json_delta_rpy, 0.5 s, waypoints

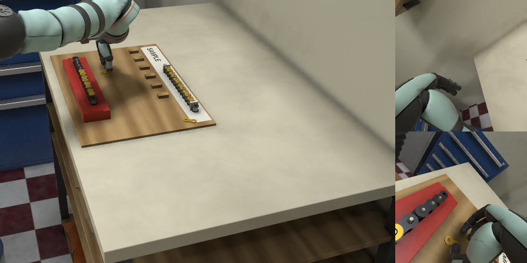R 458 -379 847, 0 0 -100, 38 93 0, 10, tips 15 23 91, 14 55 92, 6 36 62. L 466 -56 1175, 0 0 -100, -100 0 0, 81, tips 13 10 103, 18 -89 104, 3 -90 105. Camera -212 -1378 1426, 59 60 -54, 73 -69 4

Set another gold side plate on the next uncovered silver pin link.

{"right": {"position": {"x": -0.5, "y": -1.2, "z": -13.6}, "rotation": {"roll": 0.0, "pitch": 0.0, "yaw": -0.1}, "grip": 0.03, "thumb": {"thumb_x": 0.0, "thumb_y": 5.0, "thumb_z": 0.0}, "index": {"index_x": 1.3, "index_y": -7.1, "index_z": 0.1}, "middle": {"middle_x": 0.0, "middle_y": 0.0, "middle_z": 0.1}}, "left": {"position": {"x": -0.2, "y": -0.1, "z": 0.1}, "rotation": {"roll": -0.1, "pitch": -0.1, "yaw": 0.0}}}
